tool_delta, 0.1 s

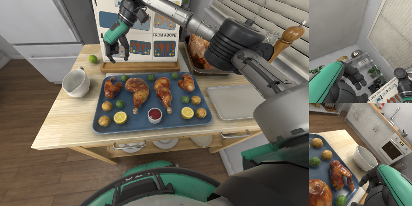R -145 280 427, -1 100 0, -92 0 -40, 23, tips 15 20 124, 15 73 126, 6 44 73, -10 40 65, -22 40 58. L -255 30 354, 45 51 74, -24 86 -44, 14, tips 15 -32 124, 24 -62 125, 6 -61 125, -10 -40 66, -21 -39 60. Base. Head -14 49. Camera 412, 2 82 57, 100 -2 0

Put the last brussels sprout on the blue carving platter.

R499500454500500500501t500501500i500500500m500500501r500500500l500500500 L500500500500500500501t500501500i500500500m500500500r500500500l500500500 B500500500
